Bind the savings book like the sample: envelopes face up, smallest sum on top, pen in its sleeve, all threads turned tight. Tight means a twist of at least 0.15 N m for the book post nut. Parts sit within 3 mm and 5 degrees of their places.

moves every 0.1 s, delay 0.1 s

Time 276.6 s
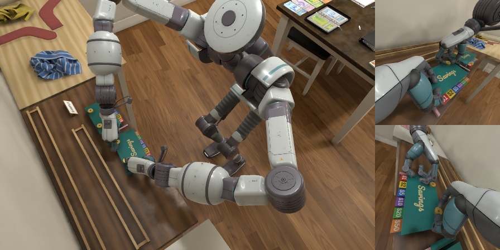C556 R416795425501600501491501400008t523537632i526576635m509556578e415675543 L447797406495577564600500509006t526460632i526422634m509446591e576713340

R499501501500516500500e495510508
R499501501500516500500e490522514
R499501501500517501500e488527516
R499501501500519501500e487532514
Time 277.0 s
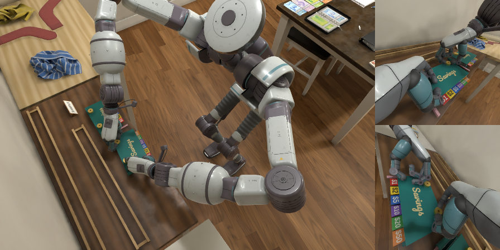C556 R416796426502600501470502405008t523537632i526576635m509556578e412681547 L447797406495577563600500509006t526460632i526422634m509446591e576713340

R499501500500528501500e483544512
R499501501500538500500e482550503
R499501502500546500500
R500501502500551501500
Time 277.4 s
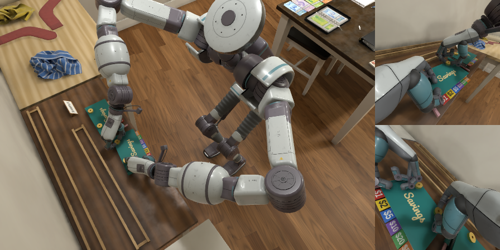C556 R416796426502600500433502426008t524537632i527576635m509556578e406697548 L447797406495577563600500509006t526460632i526422634m509446591e577713340

R501501501501556501500e499498446
R502501501501559501500e503495436
R502501500502561501500
R502501500502562501500e507504435
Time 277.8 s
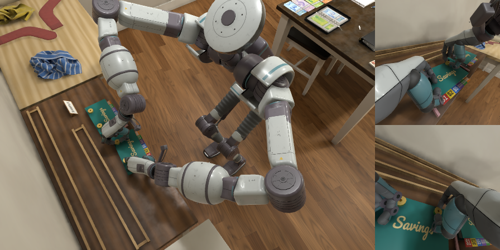C556 R417796427502600498400502494008t524537632i526575635m509556578e407697527 L447797406495577563600500509006t526460632i526422634m509446591e576713340

R502501500502563500500e510501440
R502501499502563500500t502508497e511503446
R502501499502558500500
R502501499502542499500e507503472
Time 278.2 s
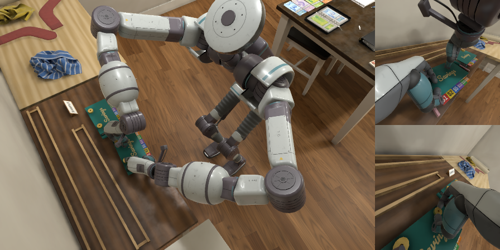C556 R418796427500600497430502572008t524537632i527575635m509556578e411699507 L447797406495577563600500509006t526460632i526422634m509446591e576713340

R502502499502526499500e521467469
R502501499502518499500e539435461
R501500499501515499500e543437461
R499500500500509499500e527465477
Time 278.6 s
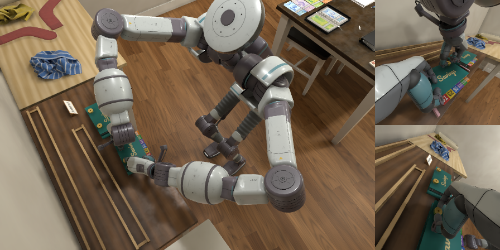C556 R418796427499600498461501592008t524537632i527575635m509556578e423681495 L447797406495577563600500509006t526460632i526422634m509446591e576713340

hold
hold
R499501500501500500500
hold
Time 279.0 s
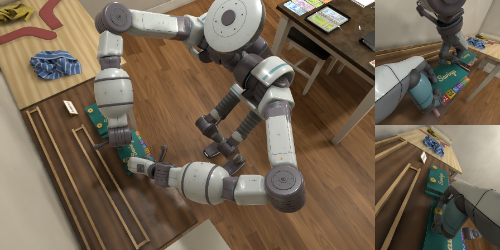C556 R418796427500600498466502594008t524537632i526575635m509556578e425678493 L447797406495577563600500509006t526460632i526422634m509446591e576713340

Rt502507498
Rt501503499i501496498
R499500500t500499500i500499500
Ri500501500
R499500500
Rt500499500i500501500
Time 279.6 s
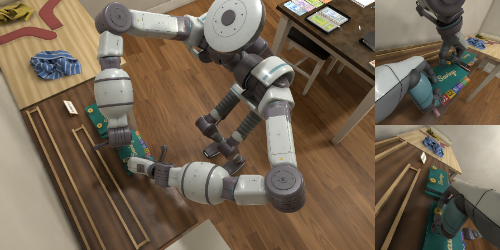C556 R418795427499600499466501594011t524535633i526577636m509556578e425678493 L447797406495577563600500509006t526460632i526422634m509446591e576713340

Rt500498500i500502500
R499500500500493500500t500494501i499506499m500500502e493506508
R499499500500481500500t501493500i499508499m500499507e483516520
R498500501500465499500t500496500i499506500m500498509e474525534
R497500501500450499500t500501500m500498509e469532546
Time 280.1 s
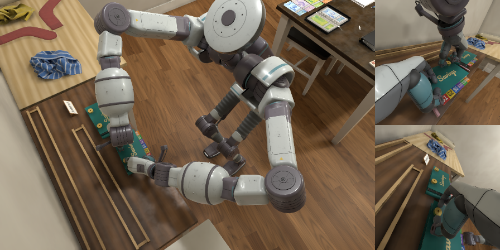C556 R418795427500600499451501587020t524529633i526584635m509555583e420683499 L447797406495577563600500509006t526460632i526422634m509446591e576713340

R497500501499441500500m500500507e469533556
R497500500498438500500m500500505
R497500500499438500500
R497500499499438500500e491501563
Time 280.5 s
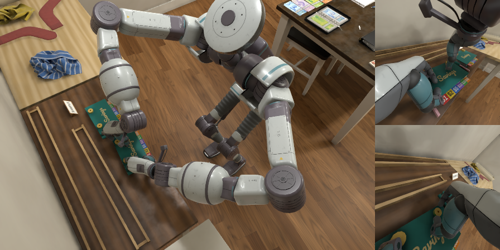C556 R417795427501600500403502526019t524531633i525585635m509554592e410692521 L447797406495577563600500509006t526460632i526423634m509446591e576713340

R497500499499438500500e493504567
R497501499499439499500e496506565
R498500498498444499500
R499500498498451499500e500507547
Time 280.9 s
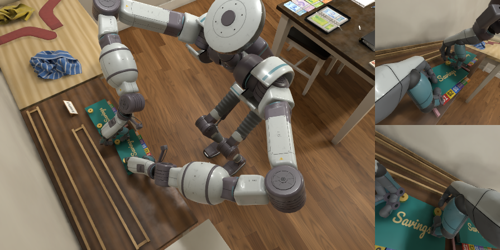C556 R416795427501600502417502445018t524531633i525585635m509554592e407693544 L447797406495577563600500509006t526460632i526423634m509446591e576713340

R499501498498456499500
R498500498499461499500e503498523
R499500498499467498500
R499500498499471498500
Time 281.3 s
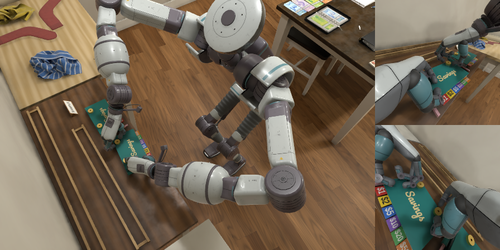C556 R416795426500600502461502408018t524531633i525585635m509554592e408693553 L447797406495577563600500509006t526460632i526423634m509446591e576713340

R499501498499473498500e499506506
R499500497499474499500e494523509
R499500497499474499500e490541511
R499501498500473499500e488553511
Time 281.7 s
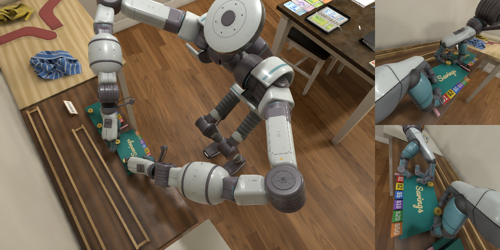C556 R416795425500600502497502400018t524531633i525585635m509554592e406701557 L447797406495577563600500509006t526460632i526422634m509446591e576713340

R500501498500472499500
R500500498500471499500
R501502499500469499500
R501501498500464499500
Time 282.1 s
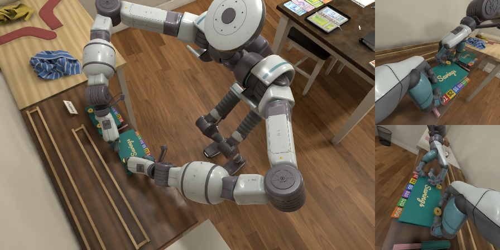C556 R416795425500600502541502409018t524531633i525585635m509554592e403716556 L447797406495577563600500509006t526460632i526422635m509446591e576712340

R501501498500459499500e494522471
R502501497500454500500
R502500498501448500500e496514451
R502499498501442500500e499509443
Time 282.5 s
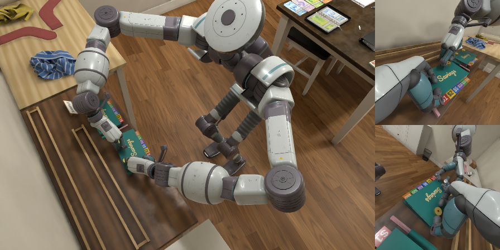C556 R417795425499600500581501442018t524531633i525585635m509554592e401725543 L447797406495577563600500509006t526460632i526422634m509446591e576713340

R502500499501439500500
R503502499502438500500e505499438
R502502500502438501500e508488439
R502500500502437502500
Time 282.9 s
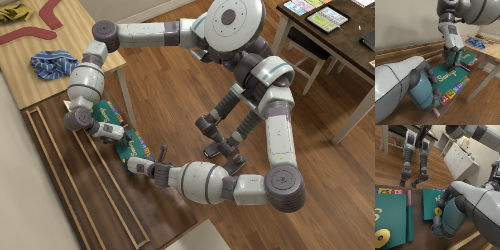C556 R418795425500600499598500521018t524531633i525585635m509554592e403726520 L447797406495577563600500509006t526461632i526422634m509446591e576713340

R501499501502437502500e511483454
R501501502502443502500e511474462
R500500501502455502500e511465472
R499501501501470502500e509469482
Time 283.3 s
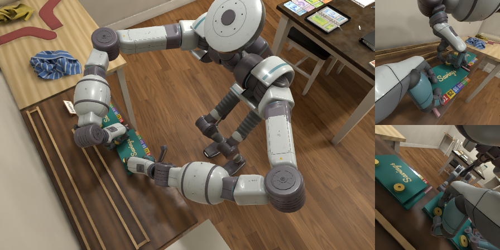C556 R419795425500600498551501586018t524531633i525585635m509554592e407717506 L447797406495577563600500509006t526460632i526422634m509446591e576713340

R498500500501485502500
hold
hold
hold
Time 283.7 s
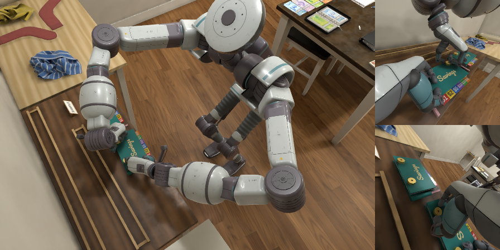C556 R418795426499600499534501594018t524531633i525585635m509554592e409713504 L447797406495577563600500509006t526460632i526422634m509446591e576713340

R500501500t500501500i500499500
R500502501t500504500i500495500
hold
Rt500504500i500495500
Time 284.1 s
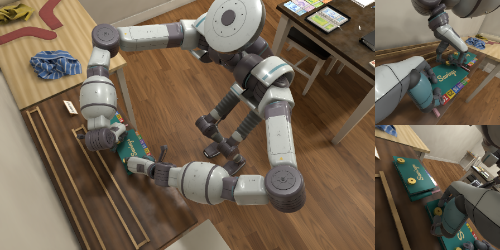C556 R419796426499600499534501594014t524533633i526582635m509554592e408713504 L447797406495577563600500509006t526460632i526422634m509446591e576713340

Rt500499500i500495500
Rt500497500i500495500
Ri500495500
R500501499500501500500i500495500
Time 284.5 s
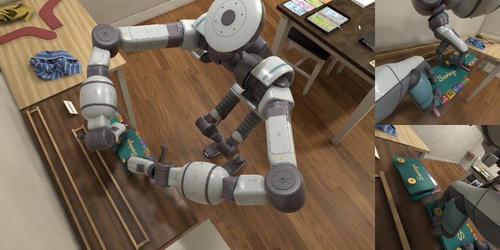C556 R419796426499600499534501594013t524532633i526576636m509554592e408713504 L447797406495577563600500509006t526460632i526422634m509446591e576713340

R500501498500511500500t500503499i500498499
R499501498500524500500t501509497i501493496m500500498e498503505
R498501498500541500500t502516494i503487492m500499496
R498501497500552500500t502518493i503483490e493505525
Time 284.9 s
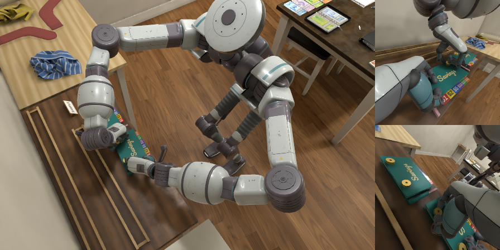C556 R419796425498600500560502580008t524536632i527575635m509554590e408714506 L447797406495577563600500509006t526460632i526422634m509446591e576712340

R498501498500559499500m500500496
R498500498499560499500t503518493i504482491m500500496e490503545
R497500499499561499500m500500496e491500554
R497500499499561500500t503518493i503481490m500500496e494494558
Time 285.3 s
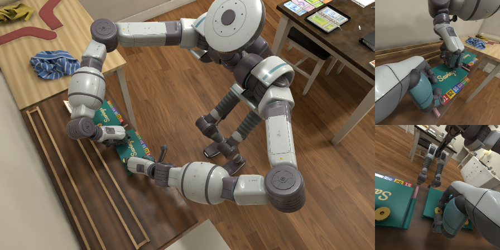C556 R418796424497600502600503500006t522537633i534573635m509554585e404715522 L447797406495577563600500509006t526460632i526422634m509446591e576713340

R496501501499561499500m500500496e496493560
R496501501498560499500e501485559
R497501501498556499500m500501497e504481553
R497500501498551500500
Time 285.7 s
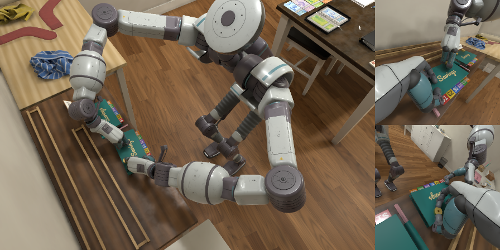C556 R417796424499600503576503435006t522537633i532574635m509554581e403709543 L447797406495577563600500509006t526460632i526422634m509446591e576713340

R498501502498546500500e509470531
R498501502498540500500t506518491m500501498e512460517
R499501501498535500500
R499502501499532500500e521439486
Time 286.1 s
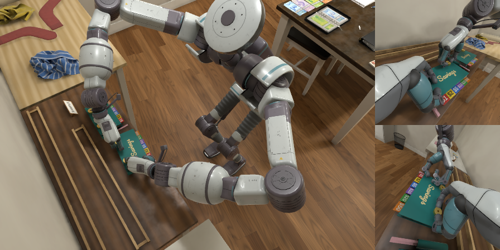C556 R416796425500600502528502404007t524537633i532574635m509555579e407694550 L447797406495577563600500509006t526460632i526422635m509446591e576713340

R500501501499527500500
R500501501500521500500e521452478
R500501501500517501500e512475490
R499501501500516501500e505490497
